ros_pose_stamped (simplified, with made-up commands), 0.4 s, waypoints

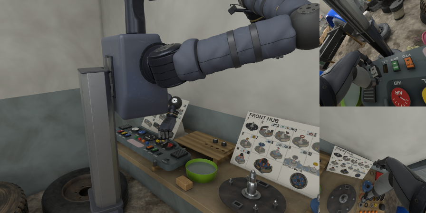R 490 -165 1438, 0 0 -100, 100 0 0, 96, tips 15 -12 123, 21 106 124, 4 106 125, -13 107 122, -28 104 102. L 258 233 981, 0 0 -100, 83 56 0, 23, tips 15 -21 124, 15 -72 125, 6 -45 62, -10 -43 56, -22 -42 51. Base. Camera -215 -793 1492, 39 88 -27, 91 -41 -3
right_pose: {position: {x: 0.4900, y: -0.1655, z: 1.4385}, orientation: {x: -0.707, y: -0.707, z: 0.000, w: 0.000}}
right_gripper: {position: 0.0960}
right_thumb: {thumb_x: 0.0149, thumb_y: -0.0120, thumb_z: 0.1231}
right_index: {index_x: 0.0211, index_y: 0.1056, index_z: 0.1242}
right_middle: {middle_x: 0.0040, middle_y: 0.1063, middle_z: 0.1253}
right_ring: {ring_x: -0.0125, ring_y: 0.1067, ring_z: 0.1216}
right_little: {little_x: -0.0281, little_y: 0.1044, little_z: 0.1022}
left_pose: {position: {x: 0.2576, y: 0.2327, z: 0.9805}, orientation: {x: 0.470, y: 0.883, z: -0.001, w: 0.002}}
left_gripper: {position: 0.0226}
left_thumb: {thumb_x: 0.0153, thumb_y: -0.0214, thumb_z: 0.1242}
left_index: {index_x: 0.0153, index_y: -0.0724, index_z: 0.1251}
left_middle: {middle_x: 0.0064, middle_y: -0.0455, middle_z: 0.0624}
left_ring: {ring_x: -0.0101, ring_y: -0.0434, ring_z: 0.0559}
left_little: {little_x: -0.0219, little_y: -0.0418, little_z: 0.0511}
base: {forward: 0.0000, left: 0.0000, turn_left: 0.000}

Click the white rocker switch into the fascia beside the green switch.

right_pose: {position: {x: 0.4900, y: -0.1657, z: 1.4384}, orientation: {x: -0.707, y: -0.707, z: 0.000, w: 0.000}}
left_pose: {position: {x: 0.2306, y: 0.2395, z: 0.9549}, orientation: {x: 0.607, y: 0.794, z: 0.003, w: -0.001}}
left_gripper: {position: 0.0071}
left_thumb: {thumb_x: 0.0170, thumb_y: -0.0430, thumb_z: 0.1182}
left_index: {index_x: 0.0178, index_y: -0.0518, index_z: 0.1194}
left_ring: {ring_x: -0.0102, ring_y: -0.0437, ring_z: 0.0556}
left_little: {little_x: -0.0213, little_y: -0.0411, little_z: 0.0508}
base: {forward: 0.0000, left: 0.0001, turn_left: 0.000}
